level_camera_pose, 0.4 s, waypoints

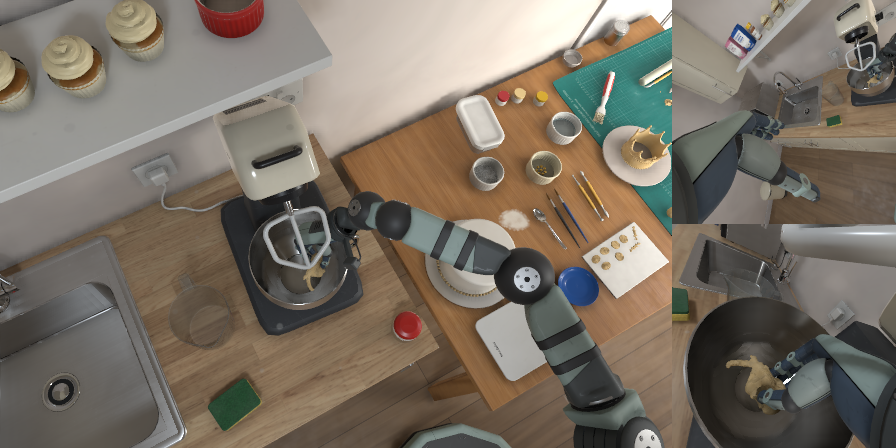R -18 1026 318, -5 95 -32, -96 4 27, 18, tips 14 9 104, 18 38 104, 3 41 107, -11 39 103. L 159 533 -125, 0 100 0, 96 0 -29, 81, tips 13 10 103, 18 -89 104, 3 -89 105, -11 -90 102. Camera 2094, 3 93 36, 100 -4 0
R495757330495595468404504527018t500500500i500500500m500500500r500500500 L540633219500600500596500471081t500500500i500500500m500500500r500500500

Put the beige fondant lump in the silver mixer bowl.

R491771326503595469405512529003t500512499i499496498m501495497r500500499 L539633219500600500596500471081
